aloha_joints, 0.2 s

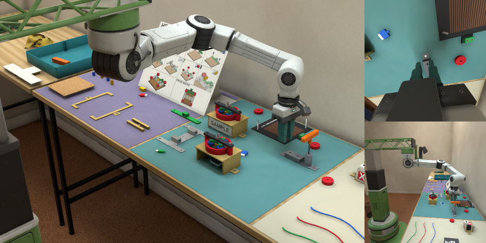R joints -15 88 108 77 -92 -72 -149, 821 -225 72, 0 0 -100, 100 -5 0, 20. Torso joints 456. Base. Camera -407 -1126 934, 57 67 -47, 75 -66 -3
[-0.267, 1.532, 1.890, 1.342, -1.610, -1.253, -2.594, 0.22, 0.456, 0.000, 0.000, 0.000]

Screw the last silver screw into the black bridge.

[-0.259, 1.534, 1.902, 1.333, -1.615, -1.244, -2.642, 0.22, 0.453, 0.000, 0.000, 0.000]
